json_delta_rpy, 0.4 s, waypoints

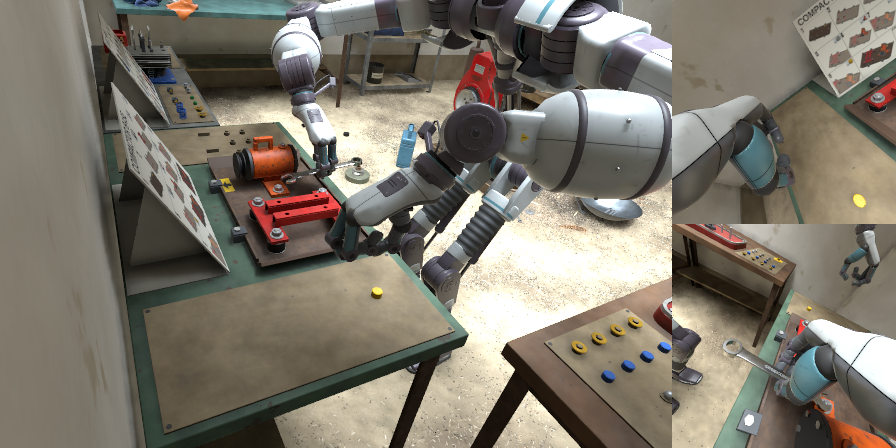R 494 -62 70, -12 0 -99, 5 100 0, 14, tips 21 41 153, 34 75 154, 9 76 154. L 651 417 173, 0 0 -100, -100 9 0, 10, tips 24 -37 133, 26 -80 135, 9 -54 93. Base. Camera 979 856 608, -42 -70 -57, -89 44 12

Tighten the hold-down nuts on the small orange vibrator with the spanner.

{"right": {"position": {"x": 0.0, "y": -0.1, "z": -12.6}, "rotation": {"roll": 0.1, "pitch": -0.1, "yaw": 0.1}, "grip": 0.01, "thumb": {"thumb_x": 2.9, "thumb_y": 21.8, "thumb_z": -7.2}, "index": {"index_x": -2.4, "index_y": -9.9, "index_z": -2.9}, "middle": {"middle_x": -0.6, "middle_y": -10.3, "middle_z": -4.2}}, "left": {"position": {"x": -0.1, "y": -0.1, "z": -0.3}, "grip": 0.09, "thumb": {"thumb_x": 0.2, "thumb_y": 0.2, "thumb_z": 0.0}, "index": {"index_x": -0.3, "index_y": -0.2, "index_z": -0.2}, "middle": {"middle_x": 0.0, "middle_y": 0.0, "middle_z": -0.7}}, "base": {"forward": 0.1, "left": 0.1, "turn_left": 0.0}}
